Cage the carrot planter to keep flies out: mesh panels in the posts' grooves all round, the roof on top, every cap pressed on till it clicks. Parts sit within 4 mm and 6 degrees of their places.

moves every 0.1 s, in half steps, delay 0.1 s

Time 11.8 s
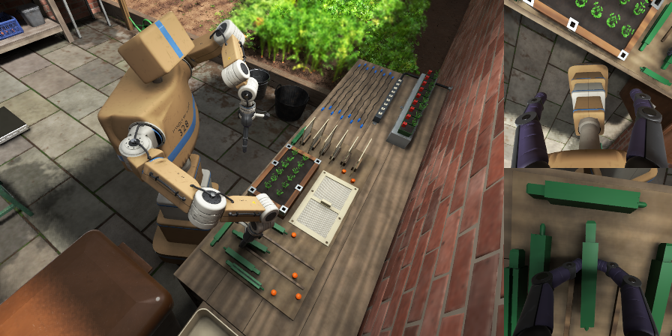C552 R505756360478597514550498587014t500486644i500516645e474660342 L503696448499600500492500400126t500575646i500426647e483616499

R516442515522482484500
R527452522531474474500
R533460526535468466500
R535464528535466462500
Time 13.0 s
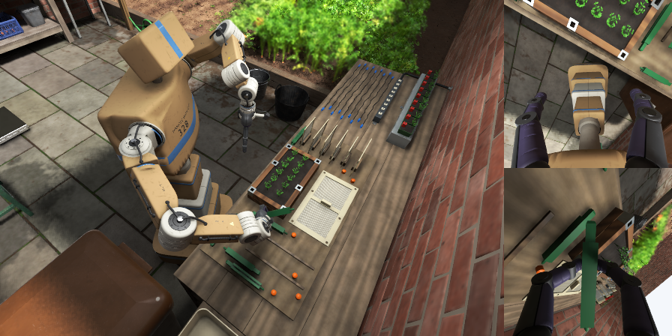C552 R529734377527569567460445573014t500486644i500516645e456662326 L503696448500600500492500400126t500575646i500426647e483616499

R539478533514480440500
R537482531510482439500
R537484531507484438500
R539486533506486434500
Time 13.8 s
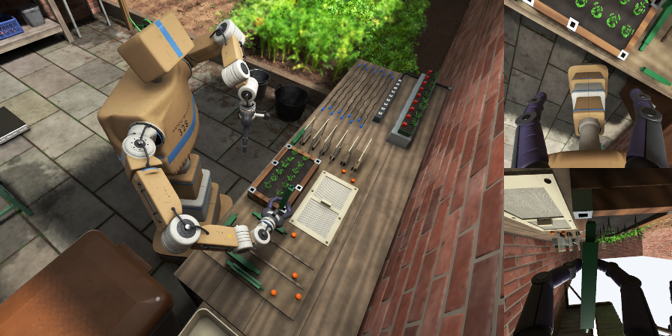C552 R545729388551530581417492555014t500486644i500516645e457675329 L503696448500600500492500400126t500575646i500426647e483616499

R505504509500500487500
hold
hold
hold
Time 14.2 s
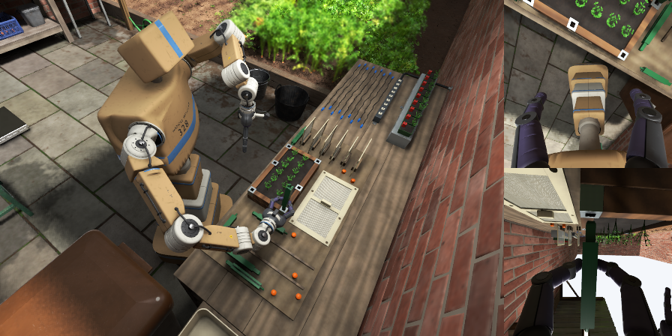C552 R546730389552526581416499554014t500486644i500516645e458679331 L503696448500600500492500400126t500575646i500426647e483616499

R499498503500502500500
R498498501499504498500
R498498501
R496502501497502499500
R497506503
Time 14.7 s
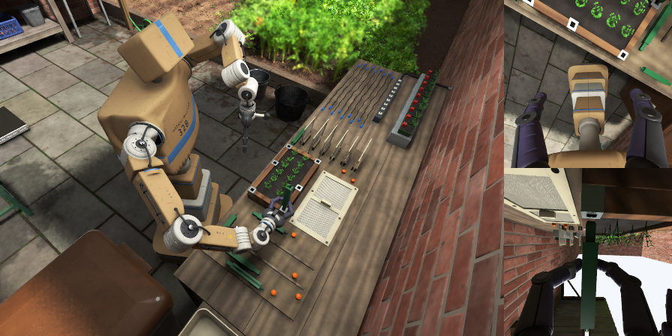C552 R546731389554526580417501556014t500486644i500516645e457680331 L503696448500600500492500400126t500575646i500426647e483616499

R497508503
R499508503
R499506503
R497506503
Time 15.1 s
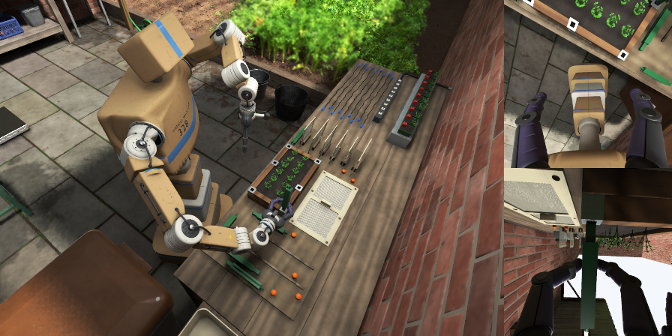C552 R546733389554526580417501556014t500486644i500516645e458681332 L503696448500600500492500400126t500575646i500426647e483616499

R497506503
R498506501
R498506501
R499508503
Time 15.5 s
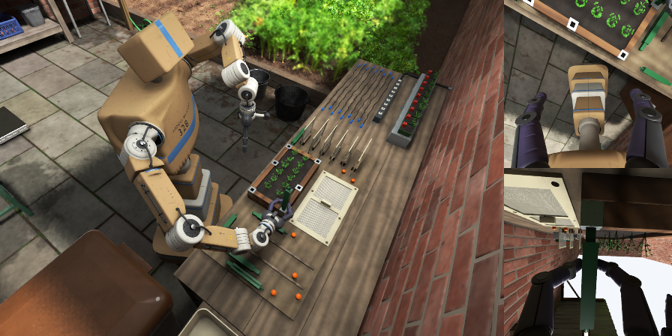C552 R546735389554526580417501556014t500486644i500516645e458682333 L503696448500600500492500400126t500575646i500426647e483616499

R499508503
R499506503
R496506501
R496508501
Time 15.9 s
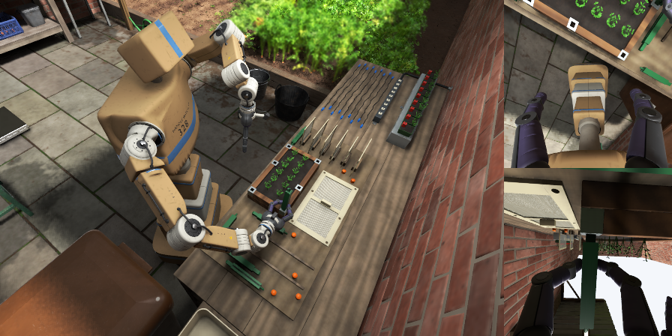C552 R546738389554526580417501556014t500486644i500516645e458684334 L503696448500600500492500400126t500575646i500426647e483616499

R499508503
R499506503
R498506501
R496504501
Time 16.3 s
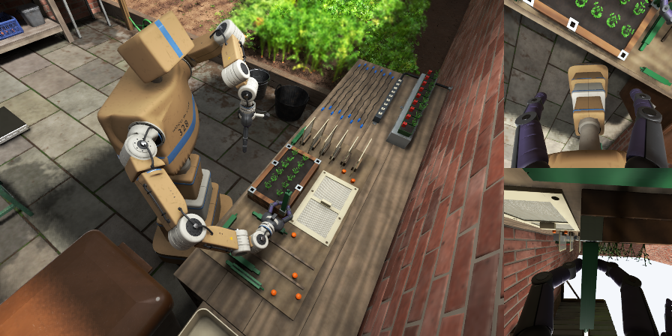C552 R546740389554526580417501556014t500486644i500517645e459686335 L503696448500600500492500400126t500575646i500426647e483616499

hold
hold
R499496503
hold
hold
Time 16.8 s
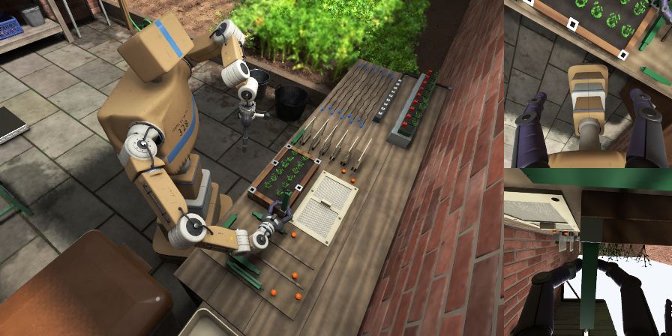C552 R546740389554526580417501556014t500486644i500517645e459686335 L503696448500600500492500400126t500575646i500426647e483616499

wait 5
Rt500527486i500458473
Rt500510496i500484494
Rt500499500i500501500
Rt500497500i500503500
Rt500495500i500504500
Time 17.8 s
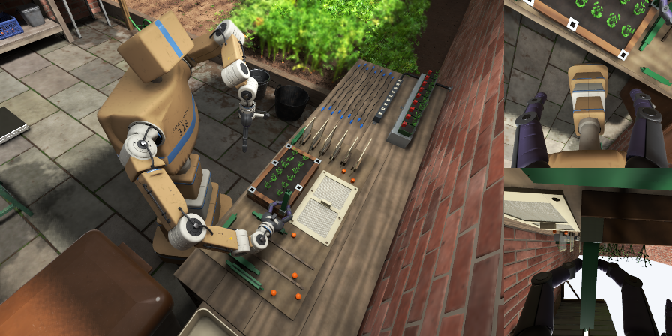C552 R546740389554526580417501556019t500484645i500519646e459686335 L503696448500600500492500400126t500575646i500426647e483616499

Rt500490501i500508500
Rt500490501i500509500
Rt500493501i500506500 L497498503
Ri500502501
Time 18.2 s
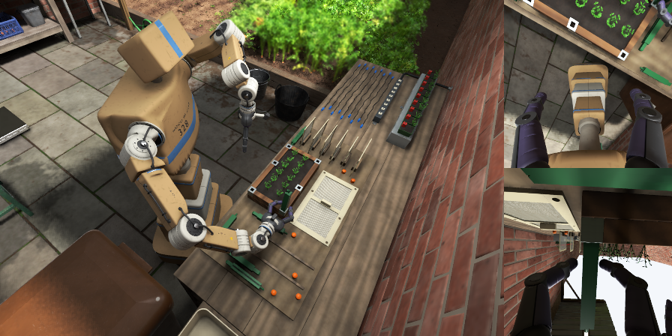C552 R547740389554526580417501556035t500475645i500527646e459686335 L503696448500600500492500400126t500575646i500426647e483616499

hold
R496496501i500499500
R488494491
R479492478
R473486465
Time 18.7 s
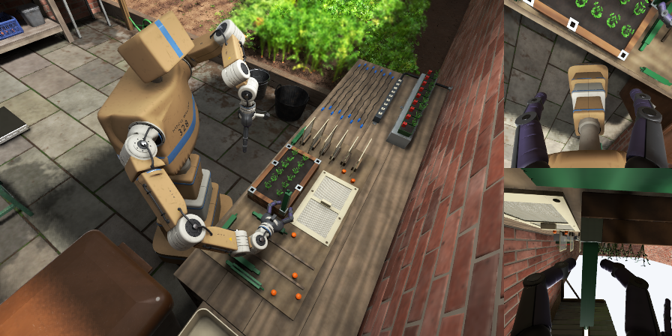C552 R545740387554526580417501556037t500473646i500527646e457685333 L503696448499600500492500400126t500575646i500426647e483616499

R471480460495498498500
R468478448481494494500
R467480439467488491500
R468484429454482489500
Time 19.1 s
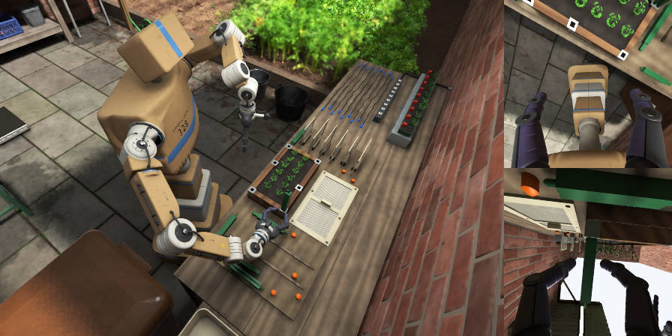C552 R538737375552534578415511552037t500473646i500527646e452677326 L503696448500600500492500400126t500575646i500426647e483616499

R468490429447478487500
R470494428442476487500
R470496430442472487500
R474498433443470491500
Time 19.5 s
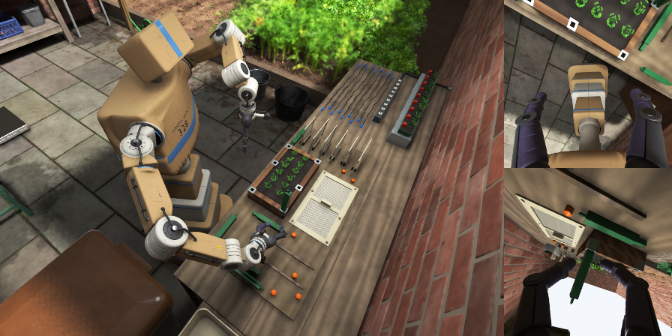C552 R532736360545559568411536528037t500473646i500527646e450663322 L503696448500600500492500400126t500575646i500426647e483616499

R477502436446468492500
R478502438447464494500e520472510
R475504437445462496500e521482511
R474506441449462499500e528482513
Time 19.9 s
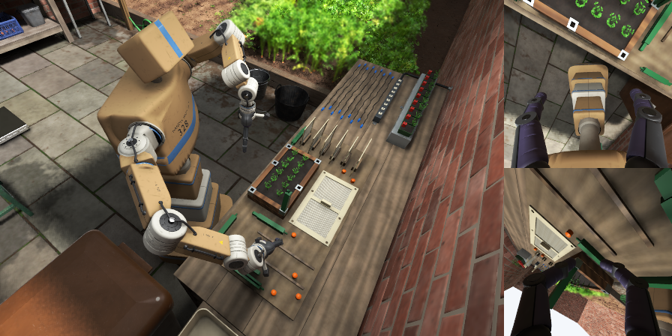C552 R527738345534579551411544490037t500473646i500527646e452656323 L503696448500600500492500400126t500575646i500426647e483616499

R476506440449460501500e535478519
R478508440451458505500e543488525
R478512440452458509500e547494530
R476514440455456510500e546500532
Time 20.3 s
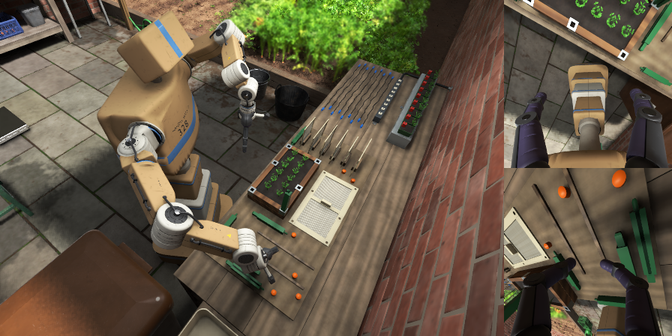C552 R522741331520594528419532451037t500473646i500527646e458652327 L503696448500600500492500400126t500575646i500426647e483616499

R476516440458456513500e548508538
R478522446461458516500e554516542
R480524452466464517500e550524544
R486520467477474513500
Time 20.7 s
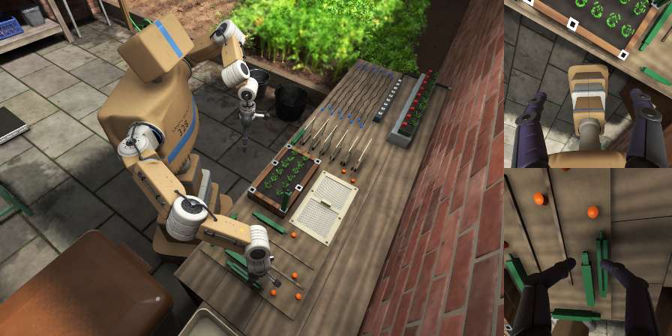C552 R518745320506599508434510426037t500473646i500527646e464653331 L503696448500600500492500400126t500575646i500426647e483616499

R489520483486484509500
R494510494493492505500
hold
hold
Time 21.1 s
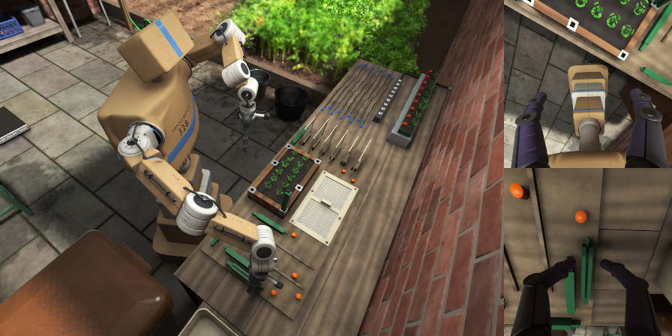C552 R516749315500600500442500419037t500473646i500527646e469657336 L503696448500600500492500400126t500575646i500426647e484616499

R497496503
hold
hold
R495506504
R496516506
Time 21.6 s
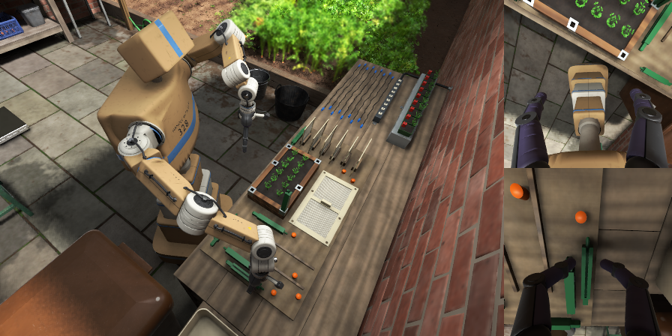C552 R517749315500600500442500419037t500473646i500527646e470657337 L503696448500600500492500400126t500575646i500426647e484616499

R498528505
R500534506
R498532505
R495526504t500505500i500495500
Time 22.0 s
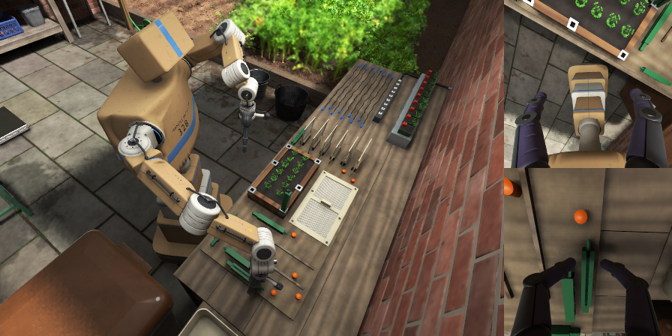C552 R517756316500600500442500419037t500473646i500527646e472662339 L503696448500600500492500400126t500575646i500426647e484616499

R495520504t500511500i500489500
R497514503t500511500i500489500
R497506503t500502500i500498500
Rt500510496i500485494
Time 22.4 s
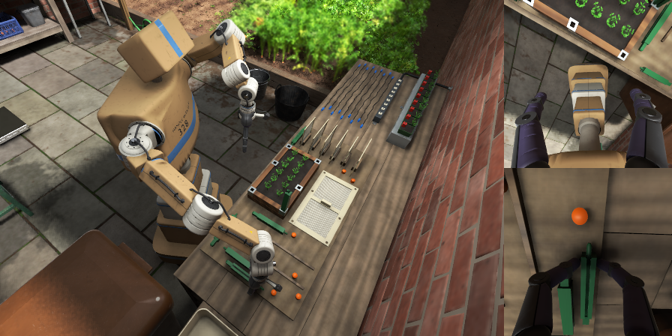C552 R517761315500600500442500419019t500483646i500519647e472666341 L503696448500600500492500400126t500575646i500426647e484615499

Rt500524488i500465481
R495496504t500536477i500451464
Rt500536476i500451462
Rt500536476i500451462
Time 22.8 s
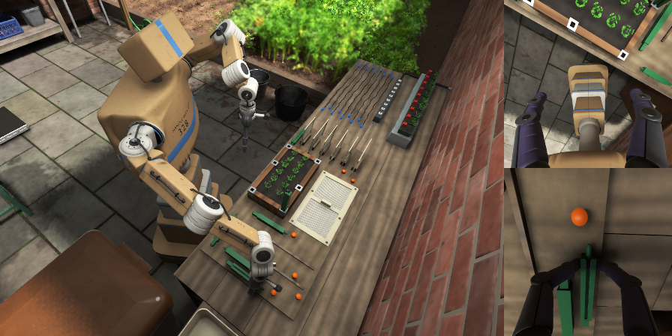C552 R517761315500600500442500419015t500485644i500516645e472666341 L503696448500600500492500400126t500575646i500426647e483616499

Rt500535477
hold
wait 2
R493494505
hold
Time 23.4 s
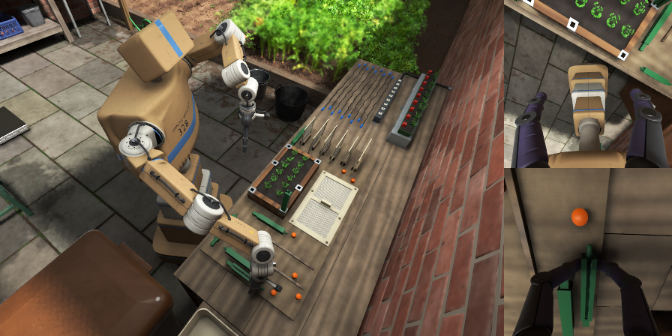C552 R517761315500600500442500419014t500485644i500516645e472665340 L503696448500600500492500400126t500575646i500426647e484616499

hold
R495494504
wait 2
R495482504 L499502515500496500500t500488500i500512500
R495464504 L501510532500492500500e506496523
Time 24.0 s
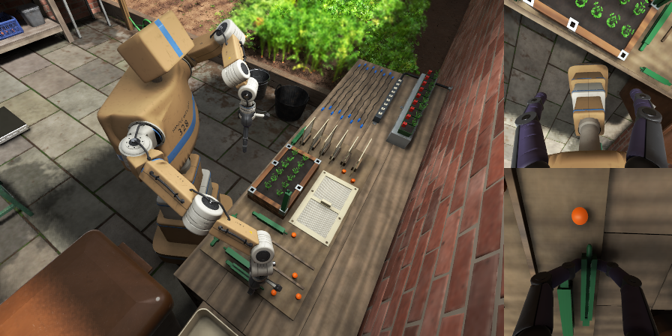C552 R517761316500600500442500419014t500485644i500516645e472665340 L503696448500600500492500400126t500575646i500426647e484616499

R495444504 L504520558500484500500t500489500i500511500
R494432506500502500500 L507528583500476500500t500493499i500510499
R496426512503504501500 L510538605500470500500t500494500i500511500
R500430523504510501500 L512544615500466500500t500494500i500511500
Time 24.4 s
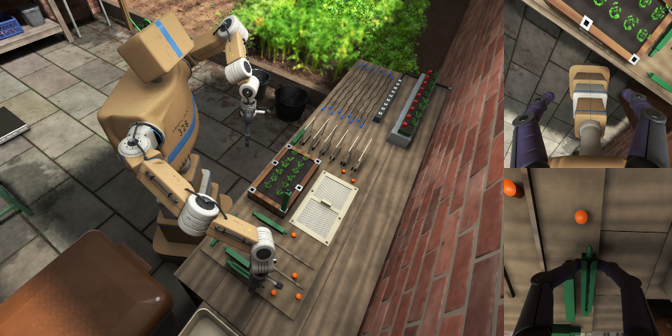C552 R517750316501600500441500419014t500485644i500516645e469656336 L505701461500600500505500400101t500560646i500442647e490617515

R502430548511526502500 L513546619500466500500t500494500i500512500
R505426573518542502500 L511544619500466500500t500493500i500512500
R509424590525552504500 L511544619502466499500t500493500i500512500
R510424598531558508500e509468514 L511546619502464499500t500492500i500512500e497530592
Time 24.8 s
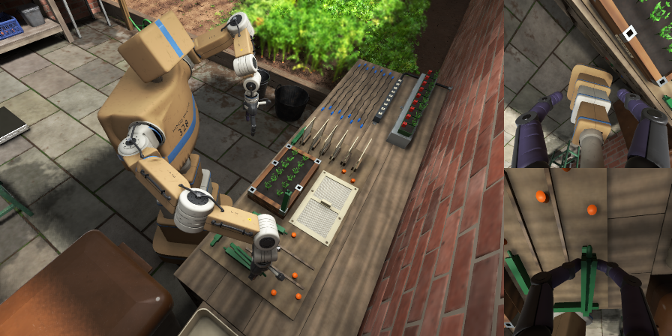C552 R518737325501600507428506430014t500485644i500516645e468650335 L508710482500600499527500404082t500553646i500454647e493622532

R512430598532558512500e514464522 L512544617500466500500t500492500i500505500e490530589
R511434596531558516500e514466522 L512544617500466500500t500492500i500505500e484532586
R512440591532556518500e514474522 L512544617502466499500t500492500i500504500
R511444590533558522500e514482521 L512544617502466499500t500490500
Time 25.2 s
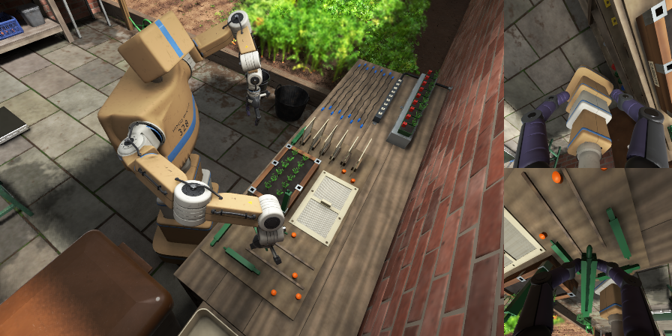C552 R522721347501595530404510473014t500485644i500516645e468641337 L511721510499600499553500415062t500542646i500464647e490630557

R510448586533556526500e515490518 L511540607500468500500t500490499i500516497
R508450582533554526500e511496513 L510534592500472500500t500496500i500501500e475538556
R509454578532552529500e507502508 L507524566502480499500t500499500e484528538
R508458576532550531500e506506504 L504512539502488499500e492518518
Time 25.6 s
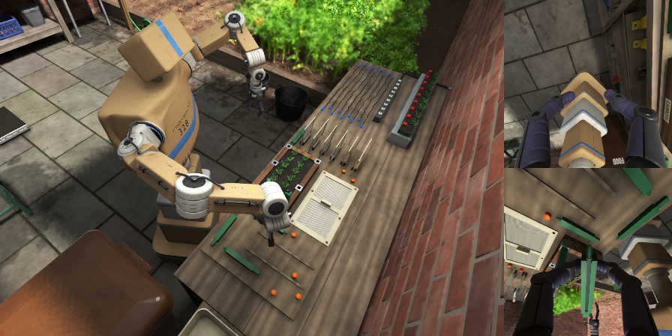C552 R525710365501586551401493513014t500485644i500516645e469639339 L514730531499600499571500429044t500533646i500472646e484637571

R508460574532550535500e508514504 L500504517
R507462572533550537500
R507464572533548539500
R506466568531546540500
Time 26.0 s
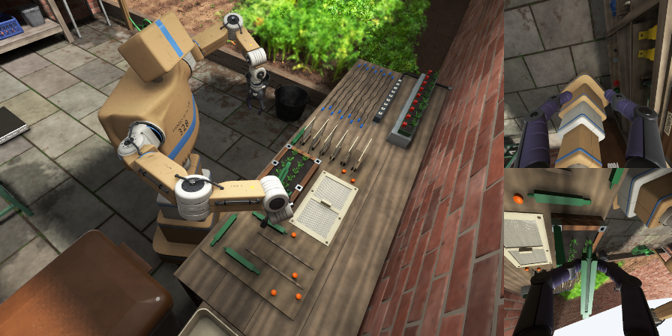C552 R528702381502573568417463542014t500485644i500516645e469644338 L515731535499600500573500432050t500534646i500467647e483638572

R507468568530544542500
R507470568531544544500
R507472566533542545500
R505472566534542547500
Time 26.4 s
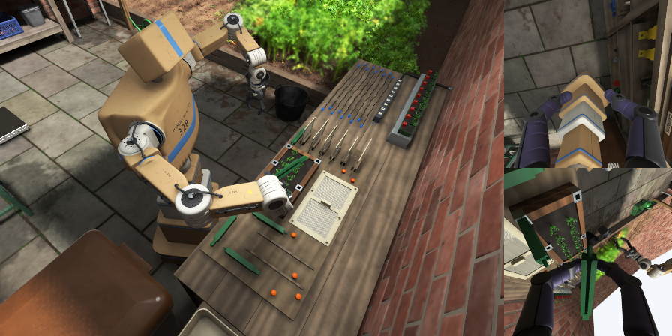C552 R530696394505560580444435552014t500485644i500516645e469651336 L515731535499600500573500432050t500534646i500467647e483638572

R506474564532540548500
R506476564533538550500
R506480564534538552500
R505482562534536552500
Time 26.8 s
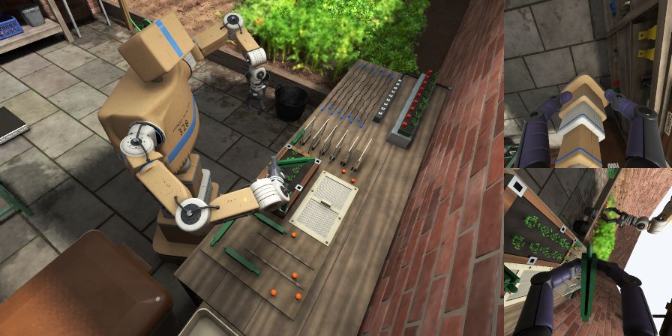C552 R532691408511543590487411544014t500485644i500516645e468664335 L515731535499600500573500432050t500534646i500467647e483638572

R505482562535534551500
R505484562535532551500
R505488562536532553500
R504490558534532552500
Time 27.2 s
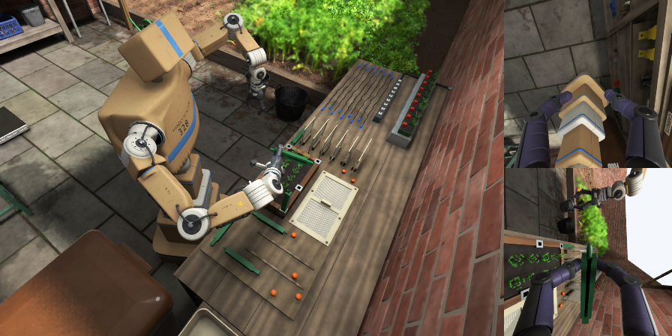C552 R534687423523525594536408516014t500485644i500516645e466681339 L515731535499600500573500432050t500534646i500467647e483638572

R504494558535530551500
R505496560538528552500e491558535
R504500558538528552500
R504506558538528552500
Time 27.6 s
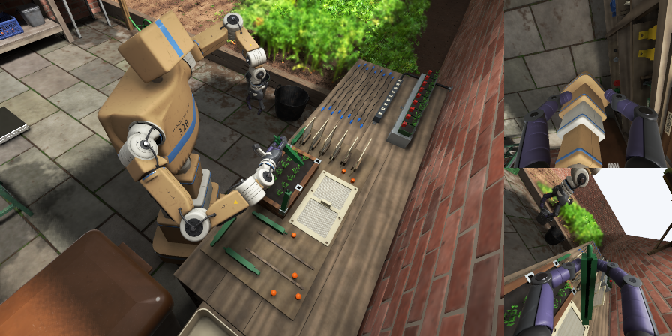C552 R536686435536512593568429483014t500485644i500516645e463694346 L515731535499600500573500432050t500534646i500467647e483638572

R504514558539526554500
R503522556540526551500e480570569
R503536556540526551500e470574577
R502550552538524546500
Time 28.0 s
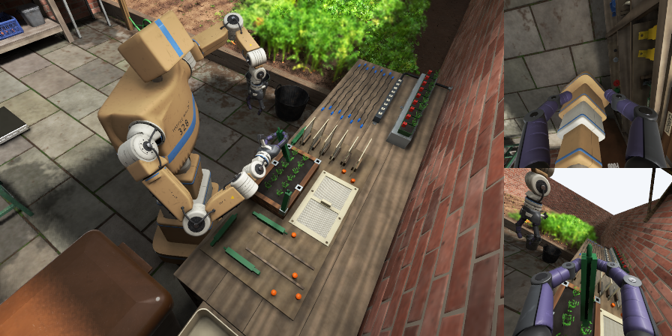C552 R538690447551503586582468453014t500485644i500516645e459709360 L515731535499600500573500432050t500534646i500467647e483638572

R502568540530518536500
R499580528522514526500
R499566515511508513500
R498540505504504505500
